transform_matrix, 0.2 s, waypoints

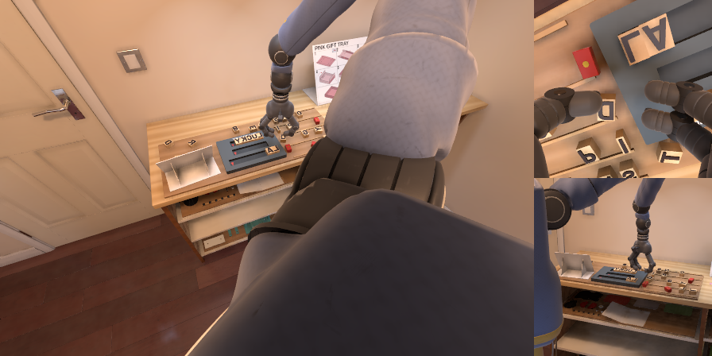R 438 -744 77, 0 -1 -100, 90 44 0, 38, tips 0 -31 159, 15 29 160, -15 30 160. Base. Head -59 51. Camera 93 -75 708, 32 -53 -78, -86 -52 0
matrix: -0.438 0.899 0.003 0.438 0.899 0.438 -0.008 -0.744 -0.008 -0.001 -1.000 0.077; gripper: 0.038; thumb: 0.000 -0.031 0.159; index: 0.015 0.029 0.160; middle: -0.015 0.030 0.160
base: 0.000 0.000 0.000
head: -1.026 0.889

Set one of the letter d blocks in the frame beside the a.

matrix: -0.038 0.999 0.002 0.437 0.999 0.038 -0.016 -0.757 -0.016 0.001 -1.000 0.077; index: 0.015 0.029 0.159; middle: -0.015 0.029 0.160
head: -1.024 0.889
